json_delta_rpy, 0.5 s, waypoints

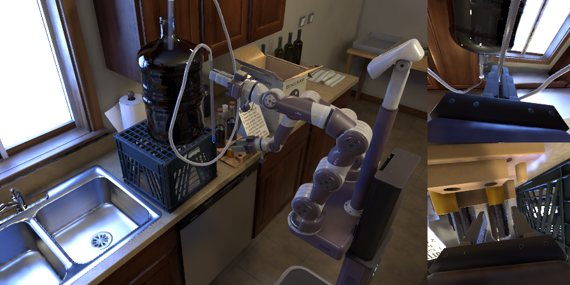R 589 -47 1005, 91 24 -35, -26 97 0, 50. L 448 269 1541, 97 19 17, -19 98 -1, 9. Base. Camera -273 1071 2012, 55 -61 -57, -74 -67 -1

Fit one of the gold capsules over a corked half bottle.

{"right": {"position": {"x": 19.9, "y": 4.7, "z": -19.9}, "rotation": {"roll": 0.0, "pitch": 0.3, "yaw": 0.0}}, "left": {"position": {"x": 0.3, "y": -0.3, "z": 0.1}, "rotation": {"roll": 0.1, "pitch": 0.0, "yaw": 0.0}, "grip": 0.00}, "base": {"forward": -0.1, "left": -0.2, "turn_left": 0.0}}
